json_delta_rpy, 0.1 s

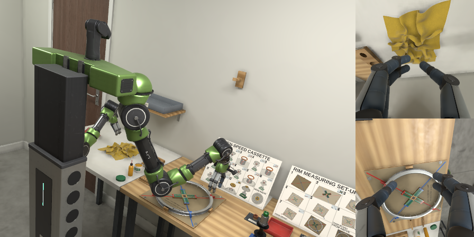R 479 -487 153, -17 0 -99, -99 -1 17, 74, tips 0 -46 145, 12 45 147, -12 45 147. L 543 341 153, 36 -11 -93, 31 95 0, 18, tips 0 18 145, 12 -17 147, -12 -17 147. Base. Camera -751 -993 914, 79 52 -31, 59 -80 16

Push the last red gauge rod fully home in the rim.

{"right": {"position": {"x": 6.3, "y": 9.4, "z": -3.8}, "rotation": {"roll": 0.0, "pitch": -0.4, "yaw": 0.6}, "grip": 0.40, "thumb": {"thumb_x": 0.0, "thumb_y": 2.1, "thumb_z": 0.0}, "index": {"index_x": 0.0, "index_y": -2.5, "index_z": 0.0}, "middle": {"middle_x": 0.0, "middle_y": -2.5, "middle_z": 0.0}}}
